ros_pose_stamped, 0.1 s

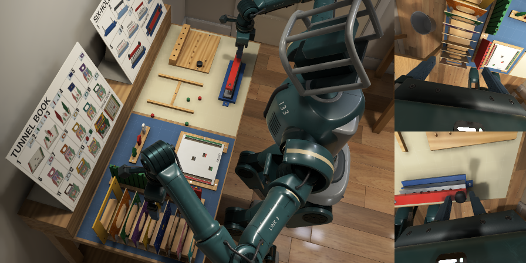R 304 -384 901, 0 1 -100, 11 -99 -1, 42. L 384 372 1084, -1 0 -100, 0 -100 0, 110. Base. Camera 223 770 2067, 11 -53 -84, -97 -26 4
right_pose: {position: {x: 0.3041, y: -0.3835, z: 0.9009}, orientation: {x: -0.998, y: -0.056, z: -0.002, w: 0.004}}
right_gripper: {position: 0.0418}
left_pose: {position: {x: 0.3844, y: 0.3720, z: 1.0836}, orientation: {x: -1.000, y: 0.000, z: 0.006, w: 0.000}}
left_gripper: {position: 0.1100}
base: {forward: 0.0000, left: 0.0000, turn_left: 0.000}

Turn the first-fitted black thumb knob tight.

right_pose: {position: {x: 0.3047, y: -0.3763, z: 0.9179}, orientation: {x: -1.000, y: -0.017, z: -0.002, w: 0.004}}
left_pose: {position: {x: 0.3846, y: 0.3720, z: 1.0834}, orientation: {x: -1.000, y: 0.001, z: 0.006, w: 0.000}}
base: {forward: -0.0001, left: -0.0001, turn_left: 0.000}
